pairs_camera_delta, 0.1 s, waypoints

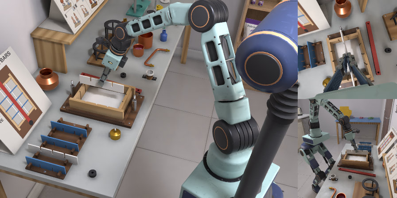R -194 -76 1438, -40 61 68, 27 -64 72, 3. Base. Camera 1807, 6 -74 -67

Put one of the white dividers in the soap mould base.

position x=+10 y=-3 z=+26 rotation rx=+0.4 ry=+0.0 rz=+0.1 grip=-3 | base forward=+0 left=+0 turn_left=+0.0
